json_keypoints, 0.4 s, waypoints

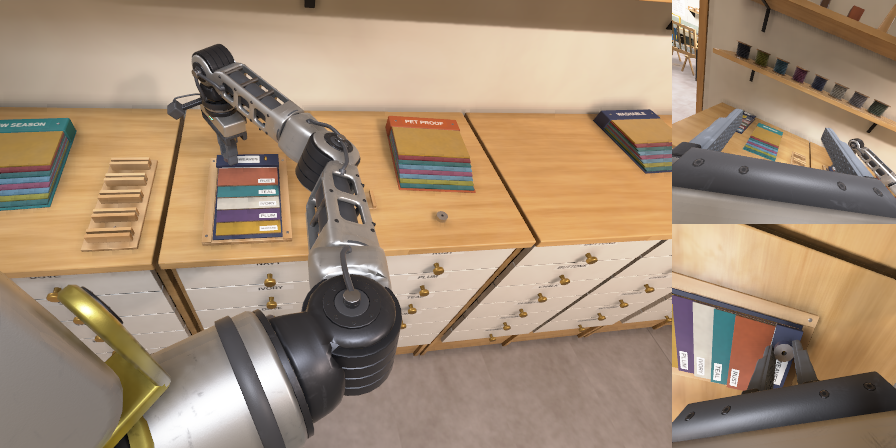R 587 -270 59, 0 0 -100, 99 12 0, 24. L 342 273 450, 97 -22 -7, -21 -97 14, 110. Base. Camera -37 -111 622, 49 -39 -78, -51 -86 11
{"right": {"points": [588.0, -270.5, 179.2, 565.4, -273.1, 59.3, 609.3, -267.8, 59.1]}, "left": {"points": [225.2, 299.1, 458.7, 328.7, 210.1, 459.2, 355.4, 336.1, 441.5]}, "base": [0.0, 0.0, 0.000]}

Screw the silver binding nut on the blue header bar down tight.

{"right": {"points": [587.5, -271.2, 179.4, 580.1, -262.9, 59.4, 594.2, -278.5, 59.3]}, "left": {"points": [225.1, 299.2, 458.8, 328.6, 210.2, 459.3, 355.3, 336.1, 441.5]}, "base": [0.1, 0.1, 0.000]}
